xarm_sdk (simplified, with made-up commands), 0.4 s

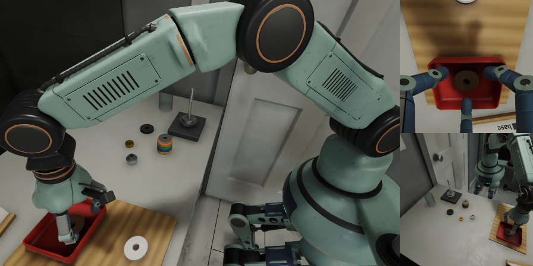R 539 302 66, 0 1 -100, 51 86 1, 58, tips 0 -38 146, 32 18 146, -32 18 146. Base. Camera 282 487 521, 11 -78 -62, -96 -23 13
arm.set_servo_cartesian([539.4, 302.2, 66.0, 179.4, -0.2, 149.3])
arm.set_gripper_position(347)
arm.move_thumb(0.0, -37.5, 146.3)
arm.move_index(32.0, 18.0, 146.4)
arm.move_middle(-31.9, 18.5, 146.2)
base.move(0.0, 0.0, 0.0)

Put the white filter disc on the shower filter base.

arm.set_servo_cartesian([442.6, 292.8, 78.1, 180.0, -0.6, 146.5])
arm.set_gripper_position(349)
arm.move_thumb(0.0, -37.0, 146.3)
arm.move_index(32.8, 18.1, 146.3)
arm.move_middle(-32.1, 18.7, 146.1)
base.move(-0.2, 0.0, 0.0)
